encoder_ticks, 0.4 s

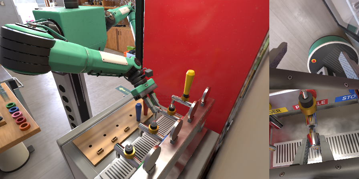R joints 102 35 -120 116 -138 74 -70, 630 -173 1014, 68 -16 -72, -24 -97 0, 23. L joints 39 100 -92 130 -123 46 -108, 245 482 832, 1 -1 -100, 48 -88 1, 110. Torso joints 703. Base. Camera 780 -648 1431, -39 74 -55, 88 47 -1
3205,2447,683,3371,480,2891,1251,23,2497,3189,1005,3526,652,2573,814,110,703,0,0,2048

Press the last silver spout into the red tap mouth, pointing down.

3206,2447,684,3367,484,2888,1245,0,2497,3189,1005,3525,652,2572,813,110,703,0,0,2048
